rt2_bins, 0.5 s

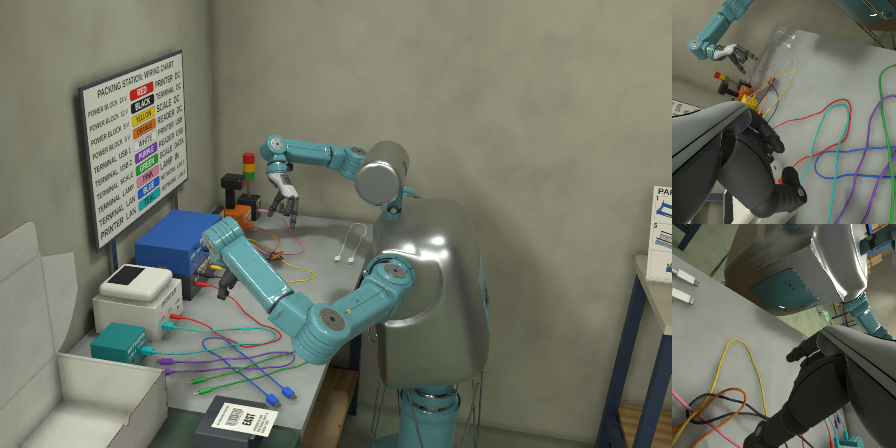R 508 -217 156, 18 23 -96, -79 62 0, 69, tips 15 -11 123, 15 104 124, 6 43 75. L 484 331 197, 27 0 -96, 0 100 0, 12, tips 18 -28 106, 18 -66 107, 7 -43 74. Base. Camera -11 1639 974, 17 -90 -40, -98 -20 4

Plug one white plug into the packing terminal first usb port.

0 121 95 124 157 107 166 164 128 144 128 128 114 128 128 128 128 128 128 128 128 128 128 223 128 128 128 128 128 128 128 128 128 128 128 128
